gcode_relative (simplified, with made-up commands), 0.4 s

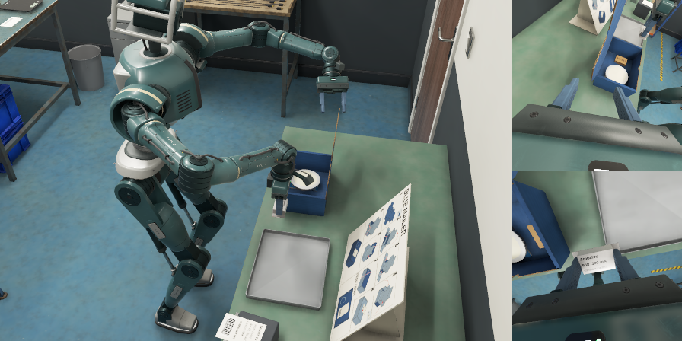R 476 -207 916, -1 0 -100, 1 -100 0, 57. L 587 225 1008, 18 -78 -61, -98 -22 -1, 64. Base. Camera 667 -1405 2080, -17 74 -65, 98 22 -1

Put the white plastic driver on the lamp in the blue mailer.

T1 G91 G1 X17.7 Y89.2 Z3.4 A0.0 B0.0 C0.0 S47.3
